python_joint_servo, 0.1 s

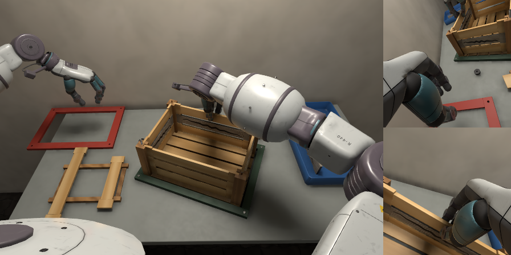R joints 135 28 -93 97 63 -78 74, 838 14 157, 0 0 -100, 100 -2 0, 3, tips 21 45 153, 30 68 154, 5 68 155. L joints -26 105 70 94 119 -65 -37, 725 465 198, -1 0 -100, -64 77 0, 35, tips 22 -31 153, 30 -86 154, 6 -85 154. Torso joints 284. Base. Camera 191 -175 764, 65 28 -71, 36 -93 -3
right.servo_j([2.355, 0.490, -1.630, 1.701, 1.096, -1.363, 1.295])
right.gripper.move(0.003)
right.move_thumb(0.021, 0.045, 0.153)
right.move_index(0.030, 0.068, 0.154)
right.move_middle(0.005, 0.068, 0.155)
left.servo_j([-0.461, 1.825, 1.214, 1.635, 2.070, -1.142, -0.638])
left.gripper.move(0.035)
left.move_thumb(0.022, -0.031, 0.153)
left.move_index(0.030, -0.086, 0.154)
left.move_middle(0.006, -0.085, 0.154)
torso.move(0.284)
base.move(0.000, 0.000, 0.000)

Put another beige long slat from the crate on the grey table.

right.servo_j([2.367, 0.489, -1.617, 1.697, 1.111, -1.376, 1.284])
right.gripper.move(0.000)
right.move_thumb(0.023, 0.063, 0.147)
right.move_index(0.029, 0.058, 0.150)
right.move_middle(0.006, 0.061, 0.152)
left.move_middle(0.006, -0.086, 0.154)
